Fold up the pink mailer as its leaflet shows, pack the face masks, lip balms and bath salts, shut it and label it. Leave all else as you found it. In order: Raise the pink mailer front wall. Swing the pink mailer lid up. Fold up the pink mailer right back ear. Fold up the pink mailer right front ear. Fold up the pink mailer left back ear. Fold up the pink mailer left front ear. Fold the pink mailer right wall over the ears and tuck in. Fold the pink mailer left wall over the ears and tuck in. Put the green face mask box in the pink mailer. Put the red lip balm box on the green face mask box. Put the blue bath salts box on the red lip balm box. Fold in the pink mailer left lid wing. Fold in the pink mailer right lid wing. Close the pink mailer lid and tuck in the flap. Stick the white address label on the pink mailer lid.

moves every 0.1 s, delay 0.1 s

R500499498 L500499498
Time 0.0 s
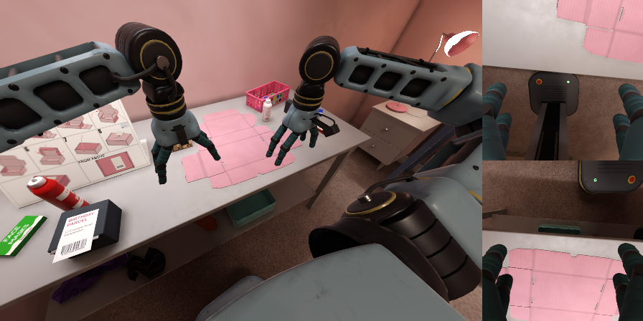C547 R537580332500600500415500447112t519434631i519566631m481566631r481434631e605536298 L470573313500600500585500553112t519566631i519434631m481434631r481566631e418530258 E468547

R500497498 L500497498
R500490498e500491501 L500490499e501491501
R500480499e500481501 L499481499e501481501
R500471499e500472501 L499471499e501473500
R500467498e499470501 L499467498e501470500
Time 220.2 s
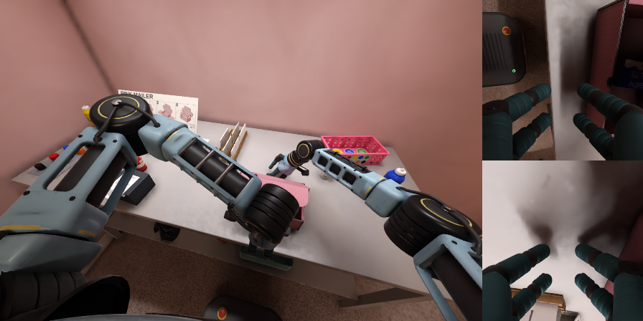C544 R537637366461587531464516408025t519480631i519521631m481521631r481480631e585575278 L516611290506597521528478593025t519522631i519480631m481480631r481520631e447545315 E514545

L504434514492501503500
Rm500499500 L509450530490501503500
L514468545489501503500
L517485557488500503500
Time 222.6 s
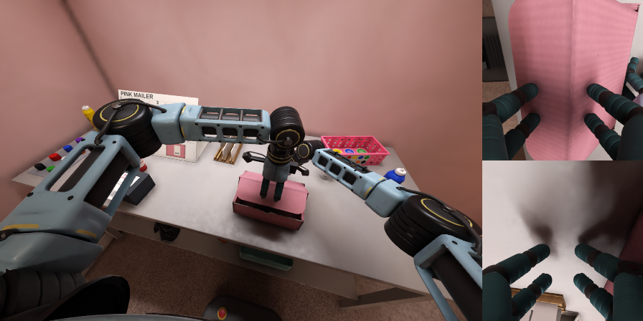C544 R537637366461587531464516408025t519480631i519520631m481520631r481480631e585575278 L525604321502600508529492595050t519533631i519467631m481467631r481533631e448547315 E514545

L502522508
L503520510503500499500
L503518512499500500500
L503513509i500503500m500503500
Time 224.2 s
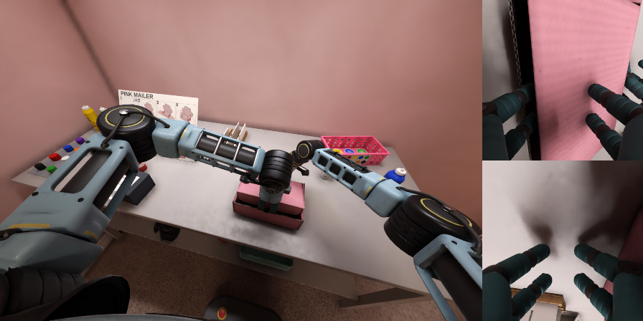C544 R537637366461587531464516408024t519480631i519520631m481521631r481480631e585575278 L525618323510595531528468590050t519533631i519467631m481467631r481534631e446550315 E514545

Li500508499m500507499r500492499
Rm500499500
L499500498496500501500t500497500i500505500m500505500r500495500
L498500495486500504500t500499500i500501500m500501500r500499500
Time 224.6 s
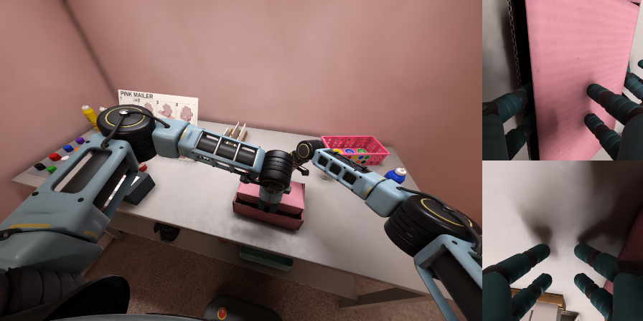C544 R537637366461587531464516408024t519480631i519520631m481520631r481480631e585575278 L525618323510595531528467590048t519532631i519468631m481468631r481533631e446550315 E514545

L497501493476500508500t500502500i500498500m500498500r500501500
L497505492468500510500i500498500m500498500r500501500
L498508494468500510500
L499512495474500507500t500499500i500500499m500500499r500499500
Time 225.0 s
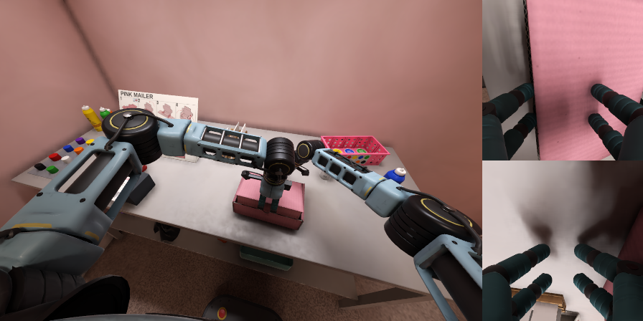C544 R537637366461587531463516408024t519480631i519520631m481520631r481480631e585575278 L525619321502600510529490595056t519537631i519464631m481464631r481538631e447552316 E514545

L499514496t500496500i500506499m500506499r500493500
L499511496491500502500t500492499i500512498m500512498r500487499
Lt500491499i500514498m500514498r500484498
Lt500495499i500507499m500507499r500490499
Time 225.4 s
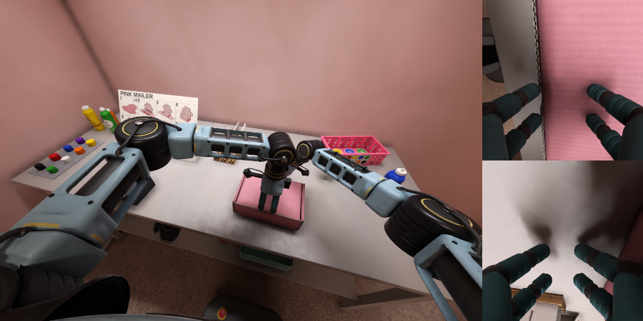C545 R537637365461587531464516408024t519480631i519520631m481520631r481480631e585575278 L524622320498600492529509595044t519531630i519471630m481471630r481533630e450556315 E514545

Lt500500501i500499500m500499500r500497500
Lt500507502i500489502m500489502r500509502
Lt500508502m500489502
Lt500509501r500508501
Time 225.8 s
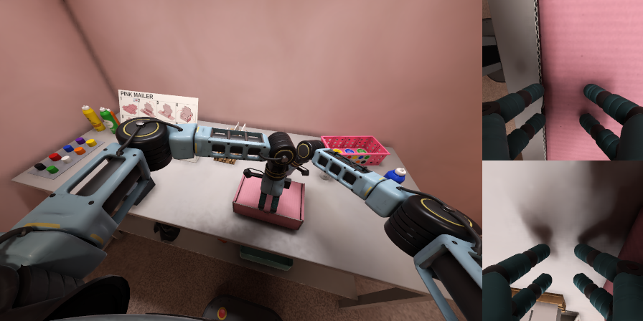C544 R537637366461587531464516408024t519480631i519520631m481520631r481480631e585575278 L524622320497600491529509595040t519529630i519473630m481473630r481527630e451556315 E514545

Lt500509501i500496500r500508500
Lr500508500
Rt500501500i500499500m500499500r500502500 Lt500504501i500501500m500501500r500503501
R506492500t500505500i500495500m500495500r500506500 L497494501500500500500t500489501i500512500m500512500r500489501
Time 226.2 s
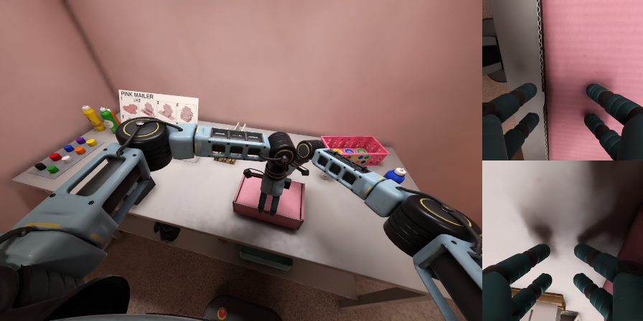C544 R537637366461587531464516408024t519480631i519520631m481520631r481480631e585575279 L524622320497600491529509595050t519532631i519465631m481465631r481533631e451556316 E514545

R516480501 L492480501501500499500
R525468500499500498500t500505500i500495500m500495500 L474474502504501498500t500488500i500512500m500512500r500488500
R531460497498500495500t500503499i500495498m500494498r500506498 L450476503509501497500i500506500m500506500
R534460488494499490500t500509496i500486494m500485494r500515493 L429485505514501496500t500498499r500498499
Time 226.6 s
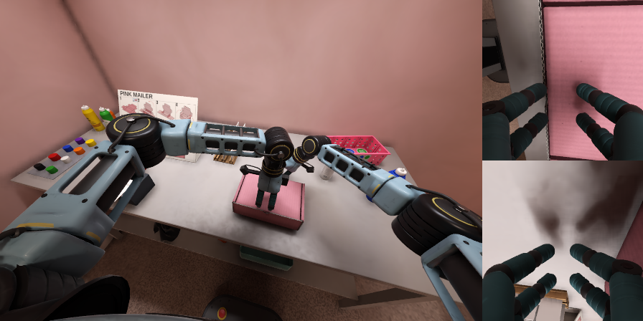C545 R542631366462587530464516408014t519485631i519515631m481515631r481486631e587573277 L520617320498600493530507595028t519521632i519477631m481477631r481522631e447554315 E514545

R538464480490499485500t500503499i500495498m500495498r500506498 L417492507516500495500t500489496i500515495m500515495r500484495
R540470471486499480500t500506498i500491497m500492497r500509497e512470498 L412495507517500494500t500499500i500502500m500503500r500498500
R540474465484499478500t500496502i500507503m500507503r500492503e511470497 L412496507517500495500
R541476460484499477500t500496502e511472497 L412496507517501495500t500505502
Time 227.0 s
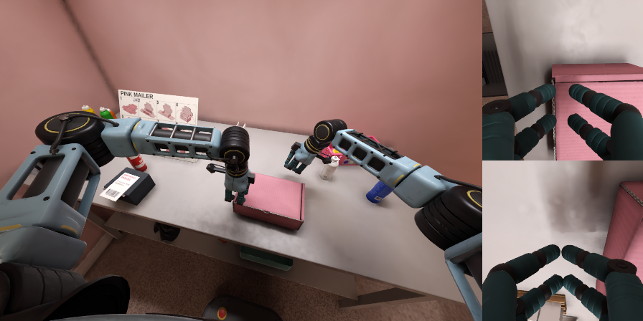C545 R554621360475595521467512407000t519491629i519506627m481507628r481494628e593566276 L497615323505599510530489595014t519515630i519485630m481485630r481514630e422551311 E514545

R541478458484499476500i500508503e510475496 L412497506517501495500m500497501
R533482465486499480500 L428497504514501496500i500499500
R522488477 L454499502509500498500r500501500
L478499500
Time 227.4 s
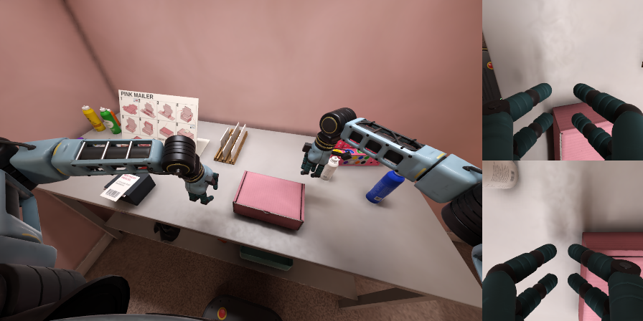C544 R566615349498600507470505405011t519486631i519514631m481514631r481486631e598558275 L472614326511596527529471591022t519519631i519481631m481481631r481518631e395553293 E514545

hold
hold
R501500498
hold
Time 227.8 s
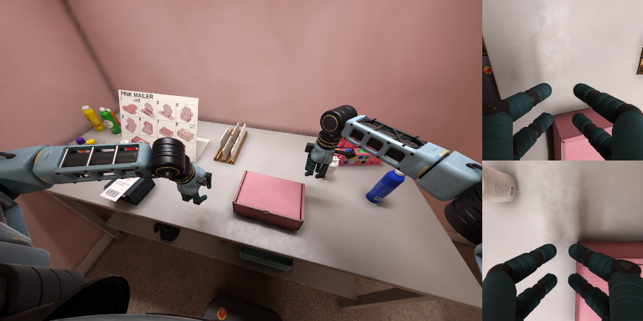C545 R568614347501600503470503405012t519486631i519514631m481514631r481486631e598557274 L468614326510595529529469591022t519519631i519481631m481481631r481519631e390554287 E514545

hold
B495500500
B482500500
L500499498501500500500 B468500500
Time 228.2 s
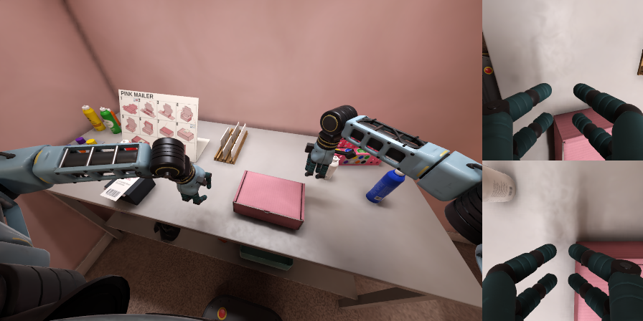C545 R568615346501600503470503405012t519486631i519514631m481514631r481486631e598556274 L468614326510595529529470591022t519519631i519481631m481481631r481519631e390554287 E514545

R499496494 B461499499
B467499499
B481500500
hold
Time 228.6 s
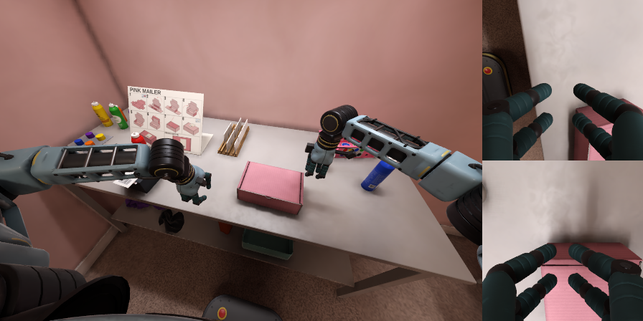C544 R568613348501600504470504405012t519486631i519514631m481514631r481486631e599557278 L468613327511595531529468590022t519519631i519481631m481481631r481519631e391554291 E514545

hold
hold
hold
hold
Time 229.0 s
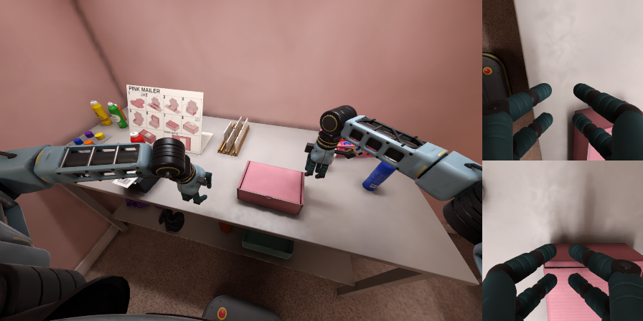C545 R568615346501600502470503405012t519486631i519514631m481514631r481486631e597557273 L468614326510595529529469591022t519519631i519481631m481481631r481519631e390554286 E514545

hold
hold
hold
hold
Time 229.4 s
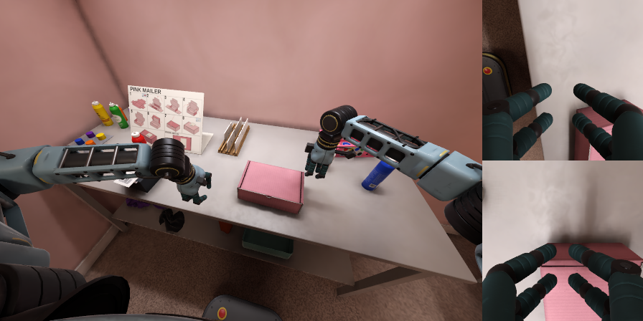C544 R568614347501600503470503405012t519486631i519514631m481514631r481486631e598557275 L468614326510595530529469590022t519519631i519481631m481481631r481519631e390554288 E514545

hold
hold
L477500504503500498500
L453501510506501496500
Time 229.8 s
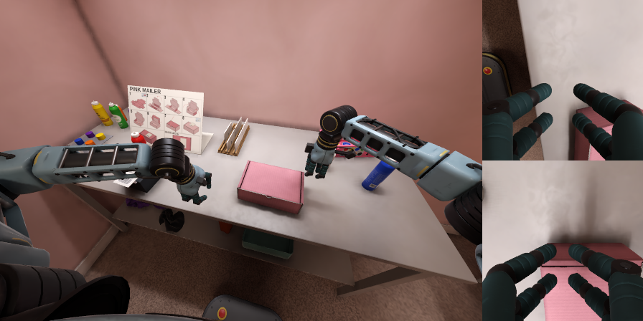C544 R568614347501600503470503405012t519486631i519514631m481514631r481486631e598557275 L468614326510595530529469590022t519519631i519481631m481481631r481519631e390554288 E514545

L431502513510502493500
L421501511513503492500
L418501507517503491500e476512391
L418501502521501491500e490510388
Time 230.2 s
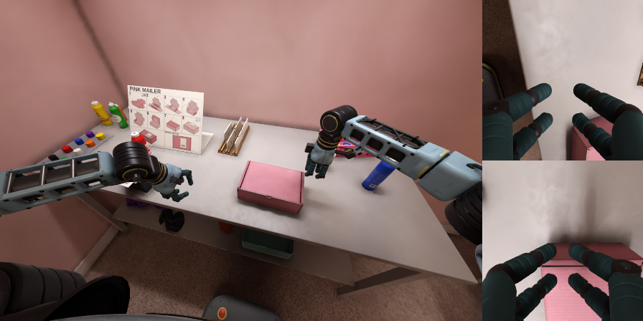C544 R568614347501600503470503405012t519486631i519514631m481514631r481486631e598557275 L449615330518591538529458586022t519519631i519481631m481481631r481519631e380557267 E514545

L419500497525499494500e504510391
L419500493527496497500e515506400
L419499491526496498500e521501414
L418500490523497497500e523500432
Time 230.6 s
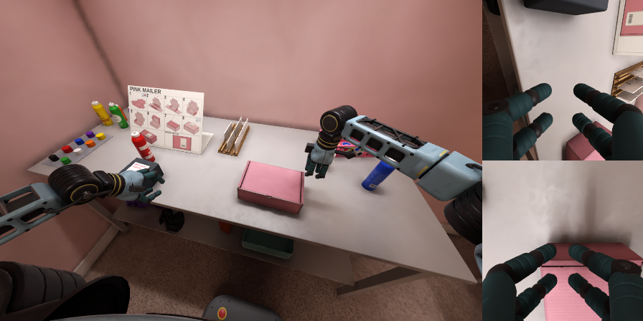C544 R568614347501600503470503405012t519486631i519514631m481514631r481486631e598557275 L425615331525577559524436573022t519519631i519481631m481481631r481519631e378560234 E514545

L417500490521498496500
L416500490521499495500e522520461
L416501489521499495500e521533471
L421501489520500495500e517538483
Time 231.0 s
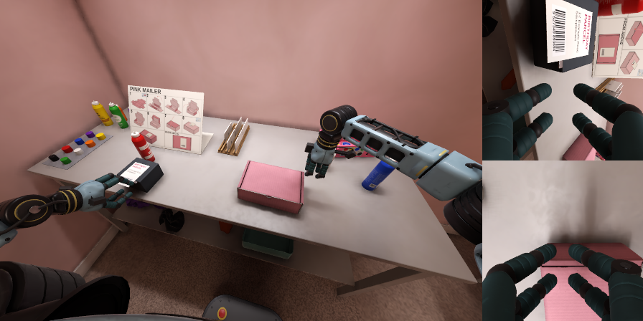C544 R568614347501600503470503405012t519486631i519514631m481514631r481486631e598557275 L399615329527561575519421558022t519519631i519481631m481481631r481519631e385561215 E514545

L444501491515500496500e511529492
L468500495510500498500e505516498
Le502506500
hold
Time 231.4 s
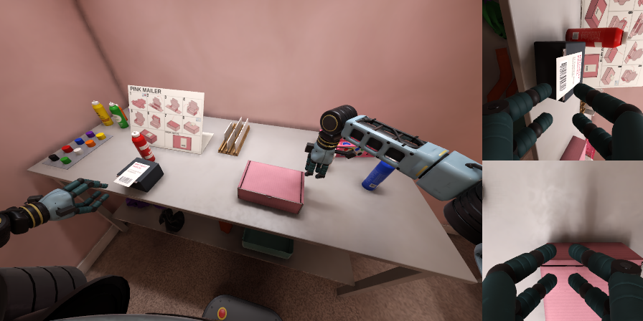C544 R568614347501600503470503405012t519486631i519514631m481514631r481486631e598557275 L382615327530547583515412545022t519519631i519481631m481481631r481519631e390571211 E514545

hold
hold
L505510507e493497510
L508521516e488499519
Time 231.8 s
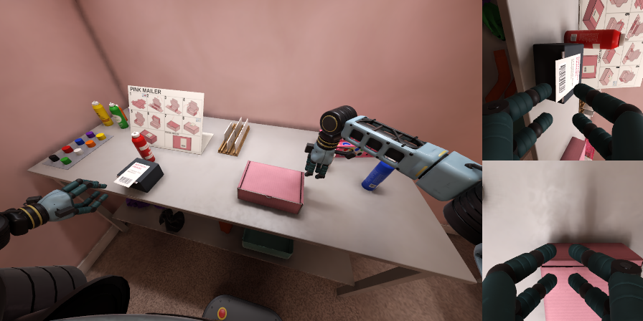C544 R568614347501600503470503405012t519486631i519514631m481514631r481486631e598557275 L382615327529547584515412544022t519519631i519481631m481481631r481519631e390572210 E514545

L512528524e486503525
L512527527e487506527
L511519525499500501500e488504527
L510511523e490502523
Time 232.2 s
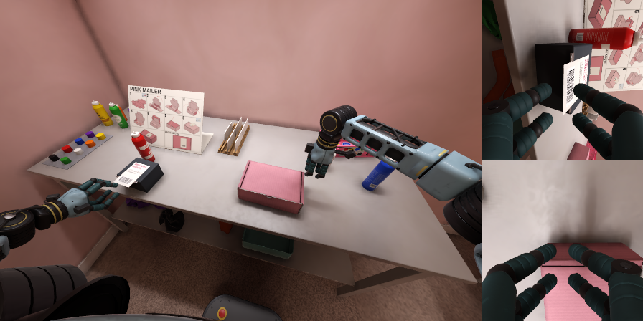C544 R568614347501600503470503405012t519486631i519514631m481514631r481486631e598557275 L385623334530546583515411544022t519519631i519481631m481481631r481519631e386573217 E514545

L509505521e490498522
L508502520e492500520
L506500514e494499515
Le496498509
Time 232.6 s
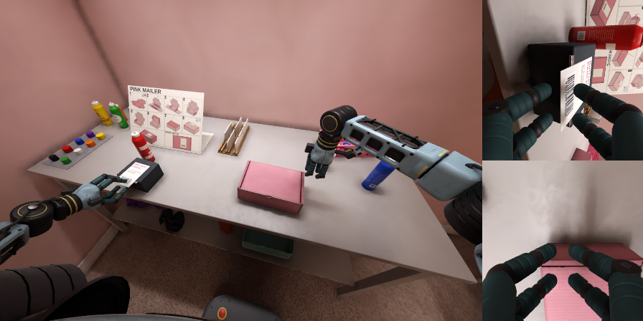C544 R568614347501600503470503405012t519486631i519514631m481514631r481486631e598557275 L387625341529547583516412545022t519519631i519481631m481481631r481519631e383573224 E514545

L502499502
hold
hold
hold
hold
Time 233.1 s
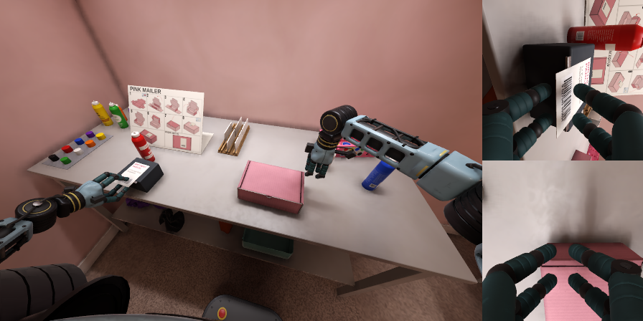C544 R568614347501600503470503405012t519486631i519514631m481514631r481486631e598557275 L388625343529547583516412545022t519519631i519481631m481481631r481519631e383572226 E514545

hold
L501499499
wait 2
Lt500494500i500505500m500505500r500495500
hold
Lt500494500m500506500r500495500
Lt500494500i500505500m500506500r500495500
Lt500494500i500505500m500506500r500495500
